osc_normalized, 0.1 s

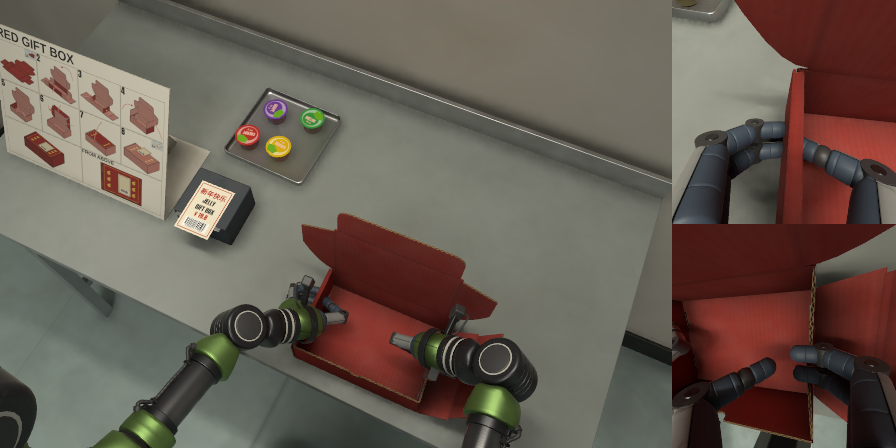R 461 -91 64, 15 24 -96, 6 -97 -23, 14, tips 0 -16 129, 12 14 130, -12 16 131. L 498 125 25, 70 2 -71, 3 -100 0, 4, tips 0 15 126, 12 -6 132, -12 -6 131. Base. Camera 145 -101 1147, 40 21 -89, 42 -91 -2

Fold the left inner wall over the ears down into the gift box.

[-0.002, 0.000, 0.001, 0.000, 0.000, 0.000, 0.71, 0.000, 0.000, 0.000, 0.000, 0.000, 0.000, 0.000, 0.000, 0.000, -0.001, -0.001, -0.020, -0.008, -0.007, -0.002, 1.00, 0.000, 0.008, 0.008, 0.000, -0.006, 0.006, 0.000, -0.006, 0.011, 0.000, 0.000, 0.000]
